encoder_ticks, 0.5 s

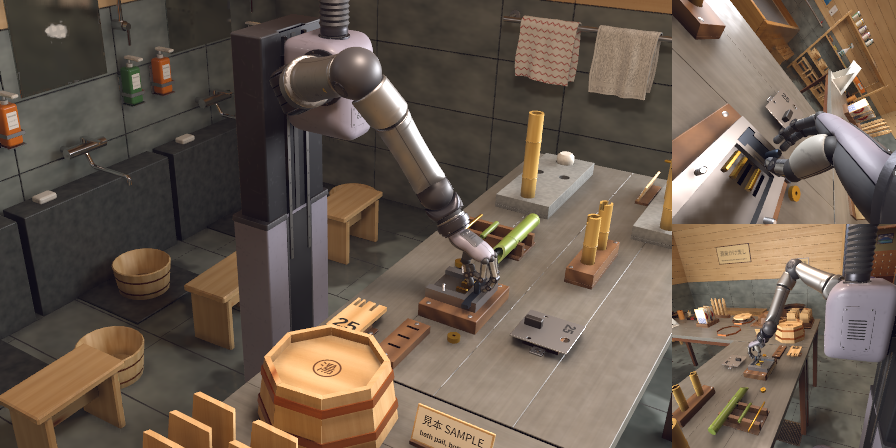R joints 119 32 19 114 27 37 -54, 501 -169 72, 3 -1 -100, 100 -6 3, 19, tips 13 23 104, 20 55 105, 5 55 105, -8 34 55. Torso joints 823. Base. Camera 1026 -1450 874, -50 74 -44, 83 56 0
3407,2408,2261,3343,2355,2464,1431,19,13,23,104,20,55,105,5,55,105,-8,34,55,823,0,0,2048

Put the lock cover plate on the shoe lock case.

3379,2287,2330,3177,2765,2588,1506,23,13,22,104,20,58,105,5,57,105,-8,34,55,822,0,0,2048
